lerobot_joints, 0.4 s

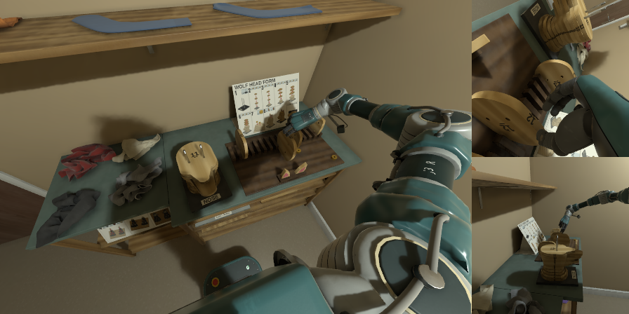R joints 84 71 -108 59 148 -65 -132, 542 -466 184, 41 1 -91, -1 100 0, 28, tips 15 26 125, 23 68 125, 6 68 125, -10 40 66, -21 39 59. Torso joints 806. Base. Head -20 53. Camera 122 -32 719, 56 -20 -80, -34 -94 0
{"j1.pos": 83.7, "j2.pos": 70.6, "j3.pos": -108.1, "j4.pos": 59.2, "j5.pos": 148.1, "j6.pos": -64.5, "j7.pos": -131.9, "grip.pos": 29, "thumb_x.pos": 15.2, "thumb_y.pos": 25.8, "thumb_z.pos": 124.5, "index_x.pos": 23.4, "index_y.pos": 68.1, "index_z.pos": 125.3, "middle_x.pos": 6.2, "middle_y.pos": 68.5, "middle_z.pos": 125.1, "ring_x.pos": -9.9, "ring_y.pos": 40.0, "ring_z.pos": 66.2, "little_x.pos": -20.9, "little_y.pos": 39.3, "little_z.pos": 59.3, "t1.pos": 806.3, "forward.pos": 0.0, "left.pos": 0.0, "turn_left.pos": 0.0, "pan.pos": -20.1, "tilt.pos": 53.3}

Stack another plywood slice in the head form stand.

{"j1.pos": 75.0, "j2.pos": 68.9, "j3.pos": -100.9, "j4.pos": 55.8, "j5.pos": 147.7, "j6.pos": -63.9, "j7.pos": -134.0, "grip.pos": 27, "thumb_x.pos": 15.2, "thumb_y.pos": 27.7, "thumb_z.pos": 124.5, "index_x.pos": 23.4, "index_y.pos": 67.7, "index_z.pos": 125.2, "middle_x.pos": 6.2, "middle_y.pos": 68.1, "middle_z.pos": 125.0, "ring_x.pos": -10.0, "ring_y.pos": 40.2, "ring_z.pos": 66.2, "little_x.pos": -21.0, "little_y.pos": 39.5, "little_z.pos": 58.9, "t1.pos": 806.1, "forward.pos": -0.1, "left.pos": -0.2, "turn_left.pos": 0.0, "pan.pos": -20.0, "tilt.pos": 53.2}
